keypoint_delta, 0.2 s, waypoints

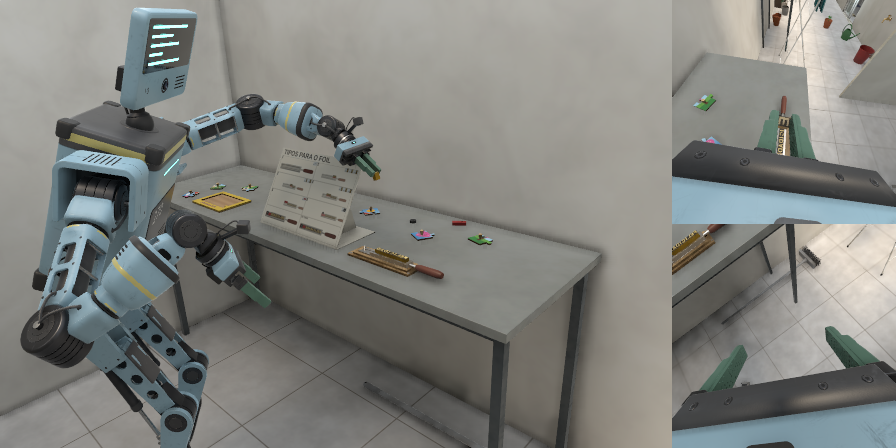R -204 529 1003, 57 80 20, 32 0 -95, 110. L 86 420 1500, 58 53 -62, -75 7 -65, 16. Base. Camera 701, -2 36 93, 100 6 0

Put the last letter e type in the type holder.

R499500499500499502503500503 L501513498505501505493502495 B500499500
